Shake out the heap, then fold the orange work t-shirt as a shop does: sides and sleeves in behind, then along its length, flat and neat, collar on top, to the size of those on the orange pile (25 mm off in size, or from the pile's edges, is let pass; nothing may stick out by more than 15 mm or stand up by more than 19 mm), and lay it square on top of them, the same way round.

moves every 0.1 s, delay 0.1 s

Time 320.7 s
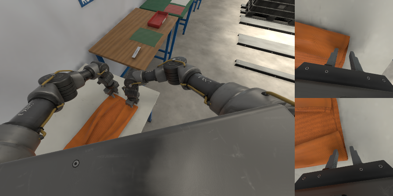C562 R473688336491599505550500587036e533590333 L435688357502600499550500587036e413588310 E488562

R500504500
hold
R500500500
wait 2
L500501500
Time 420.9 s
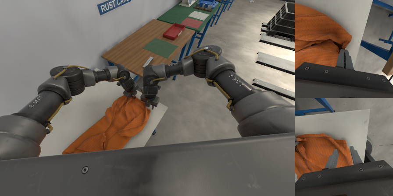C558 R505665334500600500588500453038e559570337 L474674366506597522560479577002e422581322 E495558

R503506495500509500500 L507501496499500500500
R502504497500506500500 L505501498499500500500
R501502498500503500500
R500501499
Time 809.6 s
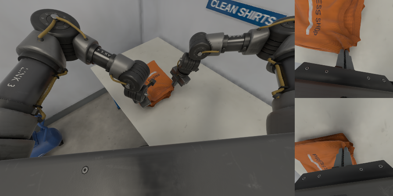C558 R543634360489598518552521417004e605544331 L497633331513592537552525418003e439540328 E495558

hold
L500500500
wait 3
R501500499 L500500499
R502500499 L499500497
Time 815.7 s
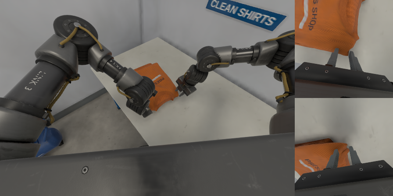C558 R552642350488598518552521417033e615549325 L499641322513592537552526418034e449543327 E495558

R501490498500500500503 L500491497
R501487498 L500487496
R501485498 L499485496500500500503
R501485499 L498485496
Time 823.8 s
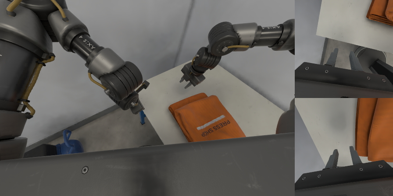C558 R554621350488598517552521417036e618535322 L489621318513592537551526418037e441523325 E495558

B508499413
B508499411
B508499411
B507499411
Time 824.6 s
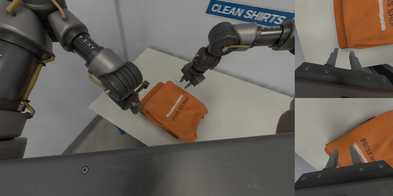C558 R554621350488598517552521417036e617535322 L489621318513592537551526418037e441523325 E495558

B507499425
B506499430
B506500435
B505500441
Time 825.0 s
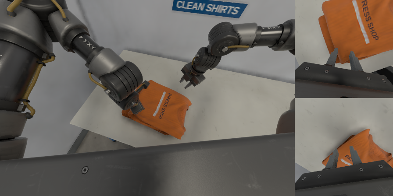C558 R554621350488598517552521417036e617535322 L489621318513592537551526418037e441523325 E495558

B504500446
R499500500 L499500500 B503500453
B503500461
B503500468
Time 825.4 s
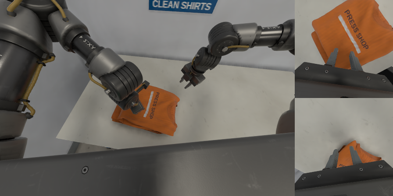C558 R554621350488598517552521417036e617535322 L489621318513592537551526418037e441523325 E495558

R498499500 B502500475
L499500500 B502500483
R498500500 L498500500 B501500492
hold
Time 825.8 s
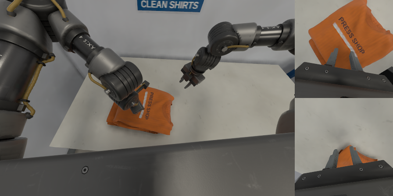C558 R554621351488598517552521417036e617535323 L488621318513592537551526418037e441524325 E495558

R499500500
L500499499
hold
hold
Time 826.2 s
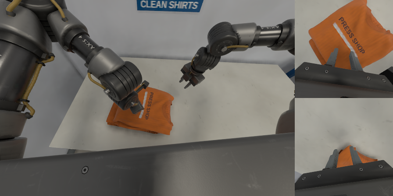C558 R554621351488598517552521417036e617535323 L488621318513592537551526418037e441523325 E495558

hold
hold
E503500
E516503
E534507
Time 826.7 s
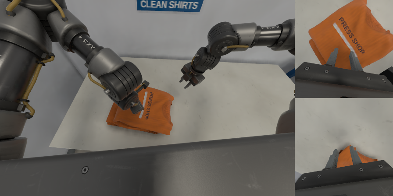C558 R554621350489598517552521417036e618535322 L489621318513592537551526418037e442523325 E495558

E543509
E536507
hold
hold
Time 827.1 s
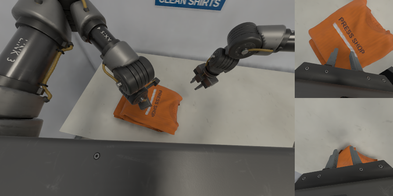C560 R571621341491598519539521410036e629535304 L502621320519592535538526411037e456523333 E504560

hold
hold
hold
hold
L497500501498499499500
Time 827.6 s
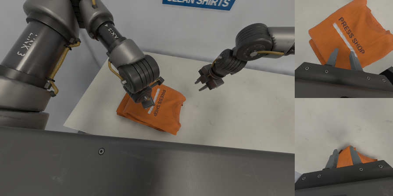C560 R573621340492598519537521409036e631535301 L503621320520592534536526410037e458523334 E505560

L494500503496498498500
L489500506494497496500
L485500509492496494500
L482501510489495493500
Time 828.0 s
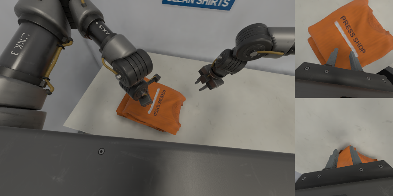C560 R573621340492598519537521409036e631535301 L499621322523593528541517410037e444526337 E505560

L481501510488495492500
L481500510488495492500
L482500511488494492503
L483500511487494492500
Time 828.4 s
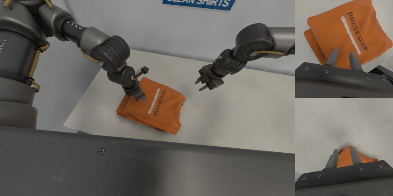C560 R573621340492598519537521410036e631535301 L492621326532594514549497413037e417533337 E505560

L483500510487495492500
L483500510488495492500
L484500509488494492500
L485500509487494492500
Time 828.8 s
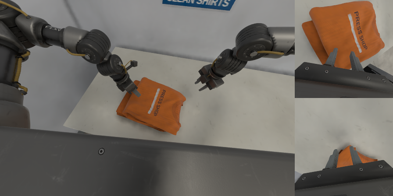C560 R573621340492598519537521409036e631535301 L485621330541591500554476419040e398540332 E505560

L485499509487494492500
L486500509488494492500
L486502509488494492500
L486504508488494492500
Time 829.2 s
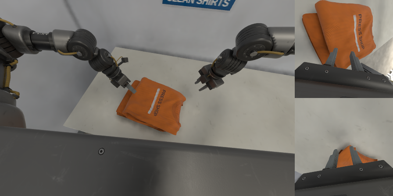C560 R573621340492598519537521409036e631535301 L479621334552585488556456430040e385545326 E505560

L487505509488494492500e482512488
L487506509488494492500e485510489
L487508508487494492500e487512491
L487509508487495492500e490516493
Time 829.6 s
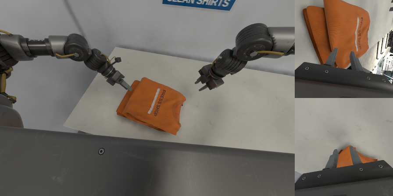C560 R573621340492598519537521409036e631535301 L474624338562575479556438444040e379550321 E505560

L488510508488495492500
L489511508488494492500
L489512508488494493500
L489512508488494493500
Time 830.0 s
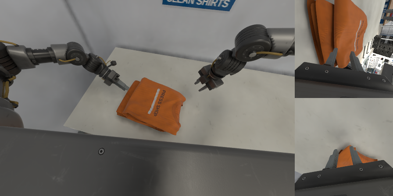C560 R573622340492598519537521409036e631535301 L469629341572563472552424461040e376558318 E505560

L490513508488494492503
L491513506489495493500
L492511506490496494500
L494508504493497495500
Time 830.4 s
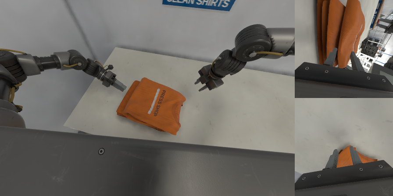C560 R573622340492598519537521409036e631535301 L465634344580551468546414478043e376565317 E505560

L497506503495497497500
hold
hold
L500500499500500500500
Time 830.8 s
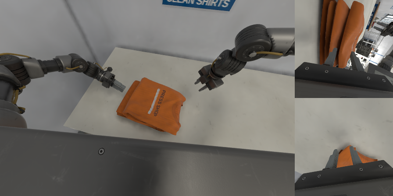C560 R573622340492598519537521409036e631535301 L464635345582547468544412483043e376567317 E505560

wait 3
L501501500
L502502500
L504503499
L505504498
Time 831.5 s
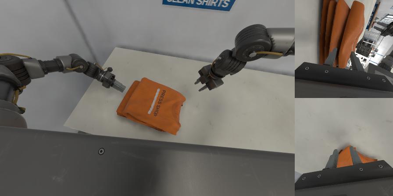C560 R573622340492598519537521409036e631535301 L464636345582547468544412483043e377568317 E505560

L506505498
L506506498
L507506498
L508505497
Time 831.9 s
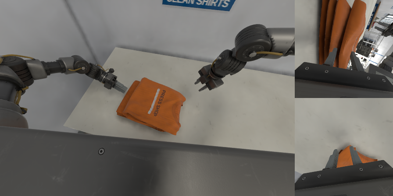C560 R573622340492598519537521409036e631535302 L467638344582547468544412483043e378570318 E505560

L508504497
L508504497
L508503497
L509503496
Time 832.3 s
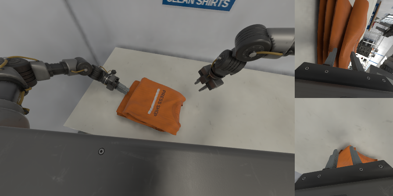C560 R573622340492598519537521409036e631535302 L470640343582547468544412483042e379571318 E505560

L510503496
L510504496
L510503496
L510502495
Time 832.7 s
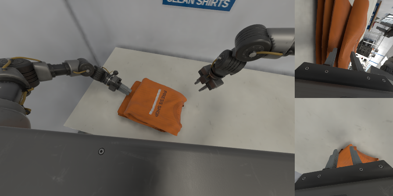C560 R573622340492598519537521409036e631535302 L473641342582547468544412483042e381573319 E505560

L511501495500500499500
L510501496
L509501497
L508501497
